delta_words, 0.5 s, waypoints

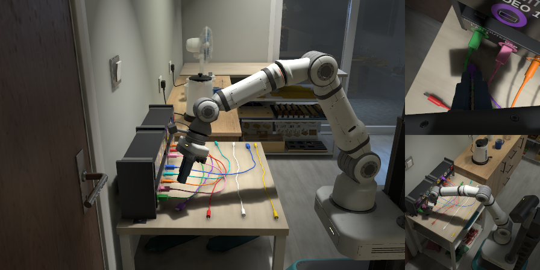R -68 523 987, -34 92 -21, -51 1 86, 3. Base. Camera 624, 0 36 93, 100 1 0

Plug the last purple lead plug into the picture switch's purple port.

R right 3 down 8 away 21 tipaway 3 ccw 21 tipright 3 open 3 B500500500
